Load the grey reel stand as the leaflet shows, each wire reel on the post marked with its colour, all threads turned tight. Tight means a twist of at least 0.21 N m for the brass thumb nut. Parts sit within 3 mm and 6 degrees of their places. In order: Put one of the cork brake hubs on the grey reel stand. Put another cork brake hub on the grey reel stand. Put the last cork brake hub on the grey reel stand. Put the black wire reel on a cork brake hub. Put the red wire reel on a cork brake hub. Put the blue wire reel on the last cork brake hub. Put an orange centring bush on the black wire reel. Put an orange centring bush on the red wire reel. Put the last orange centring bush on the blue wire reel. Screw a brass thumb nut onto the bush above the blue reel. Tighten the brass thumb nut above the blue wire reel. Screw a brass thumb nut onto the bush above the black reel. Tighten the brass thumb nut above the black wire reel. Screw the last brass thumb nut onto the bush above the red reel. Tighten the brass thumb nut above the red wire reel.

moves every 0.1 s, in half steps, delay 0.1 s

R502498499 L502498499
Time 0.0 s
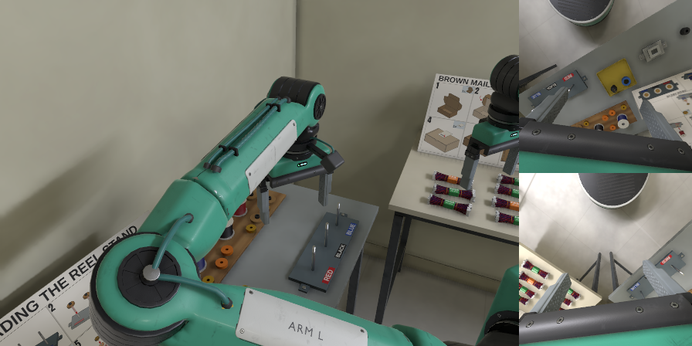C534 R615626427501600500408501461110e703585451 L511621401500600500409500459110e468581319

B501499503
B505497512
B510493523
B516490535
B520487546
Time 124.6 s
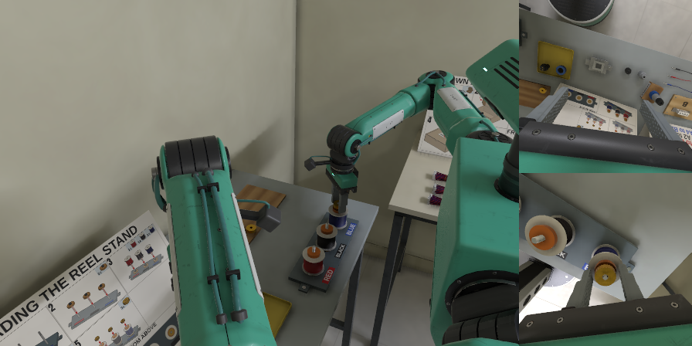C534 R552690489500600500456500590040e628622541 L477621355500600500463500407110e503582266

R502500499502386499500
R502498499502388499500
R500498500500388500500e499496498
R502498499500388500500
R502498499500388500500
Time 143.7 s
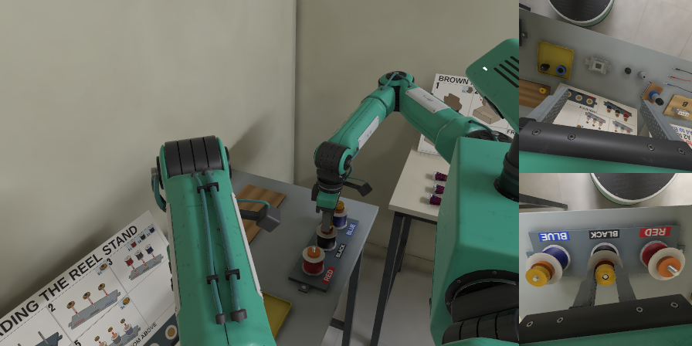C534 R541689467499600500448500415027e598622539 L477620354500600500463500407110e503582266

R503498500499616498500
R503498500500614500500e498504501
R503498500500616500500
R502498499500614500500e496502501
R502498499500616500500
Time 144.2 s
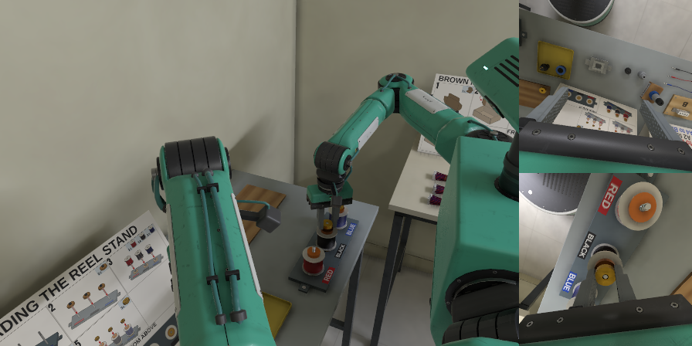C534 R541689467500600501400500503027e598624539 L477621354500600500463500407110e503582266

R503498500498616501500
R503498500498616501500e504502502
R503498500499616498500
R503498500499616498500
R503498500500616500500e498500501
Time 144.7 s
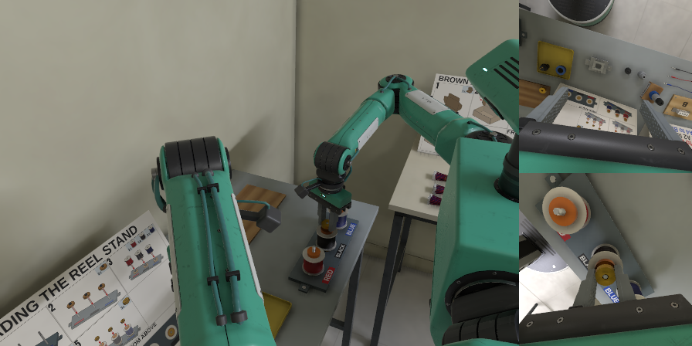C534 R541689467500600500453500588027e598625539 L477621354500600500463500407110e503582266

R502498499500616500500
R502498499497614500500
R502498499498616501500
R503498500500614500500e500504500
R503498500500616500500
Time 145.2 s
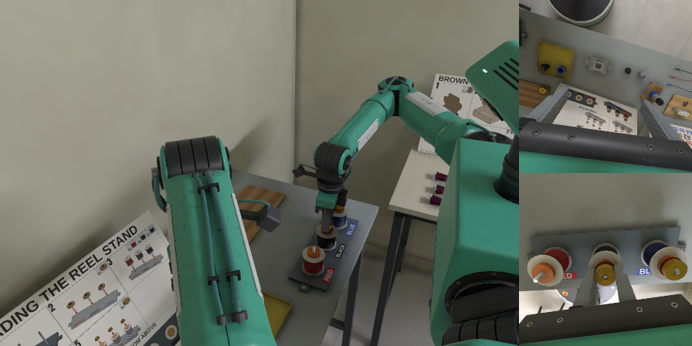C534 R541689467500600500555500584027e598626539 L477621354500600500463500407110e503582266

R503498500500614500500e501498502
R503498500498614501500
R502498499498616501500
R502498499500616500500
R502498499500608500500e498502501
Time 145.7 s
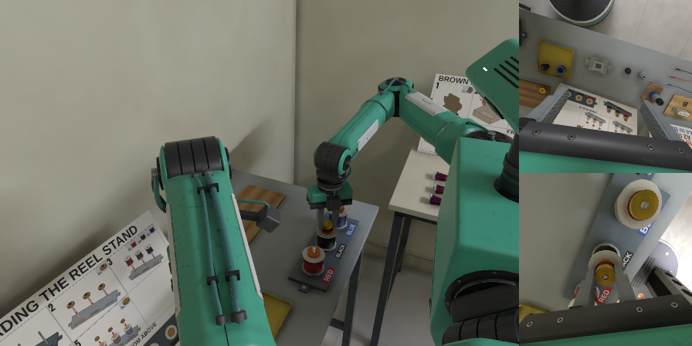C534 R541689467500600500600500494027e598628539 L477621354500600500463500407110e503582266

R502498499498568501500
hold
R503498500500504500500
hold
hold
R503498500500500500513
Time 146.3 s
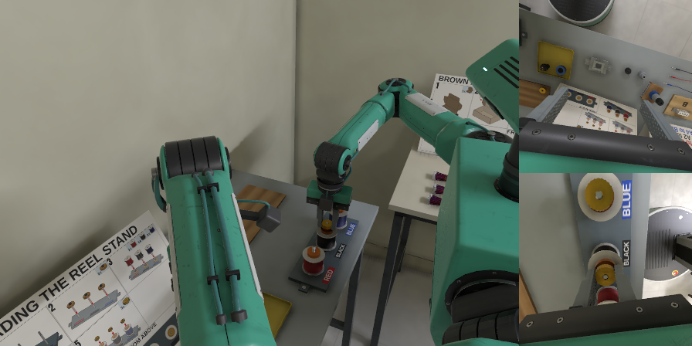C534 R541689467500600500593500464027e598627539 L477621354500600500463500407110e503582266

hold
hold
hold
R502498499500492500500
R502498499500452500500
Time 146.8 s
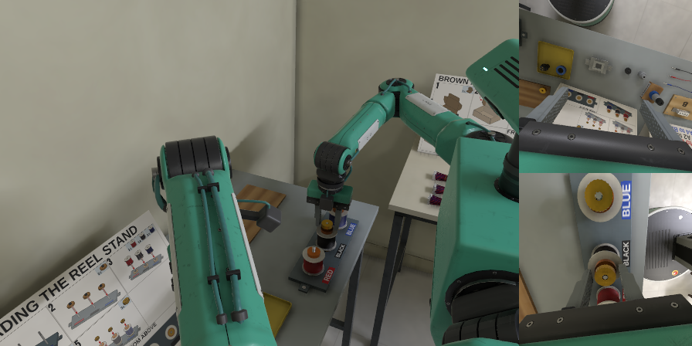C534 R541689467500600500594500465040e599627539 L477621354500600500463500407110e503582266

R500500500500406500500
R502500499500384500500e498496501
R502498499500378500500
R502498499501378502500e498492501
R502498499501378502500
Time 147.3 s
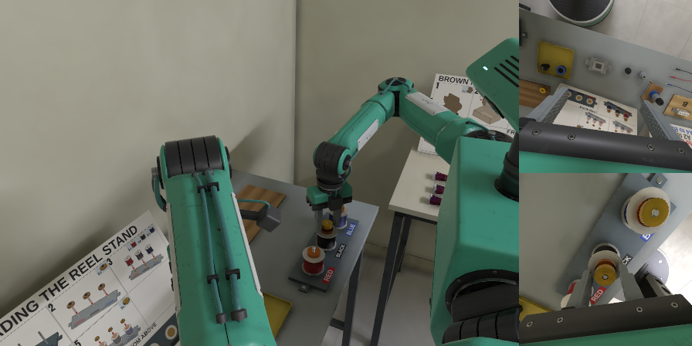C534 R541689467501600500586499551040e598626539 L477621354500600500463500407110e503582266

R503498500500378500500
R503498500500380500500e500494500 Le498500504
R500498500498380501500
R500498500500380500500
R502500499501380502500e498494501
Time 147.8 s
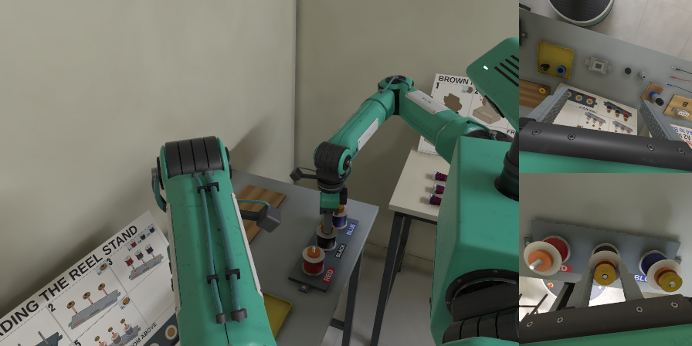C534 R541689467500600500492500600040e598625539 L477621354500600500463500407110e503582266

R502500499501380502500
R503498500500378500500
R503498500500378500500e498494501
R503498500500380500500
R502498499500380500500
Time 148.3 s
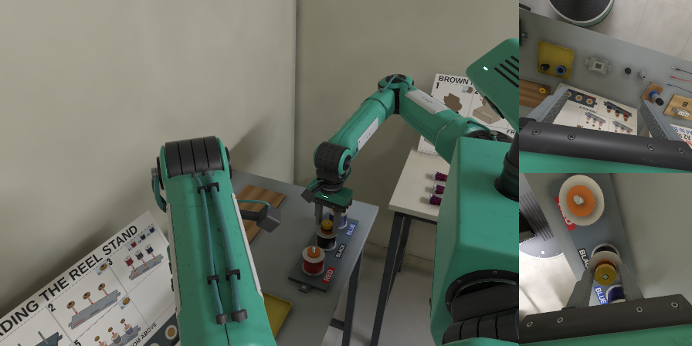C534 R541689467500600500408500538040e598624539 L477621354500600500463500407110e503582266

R502498499500378500500e499492498
R502498499500378500500
R502498499501380502500
R502500499500380500500
R500500500500378500500e496494498
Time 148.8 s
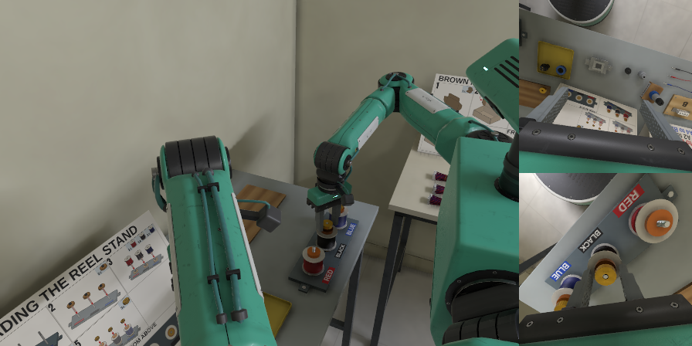C534 R541689467500600500425500434040e598623539 L477621354500600500463500407110e503582266

R500498500500380500500
R503498500501380502500
R503498500501384502500
R503498500500410500500e497494500 Le498500504
R502498499500440500476
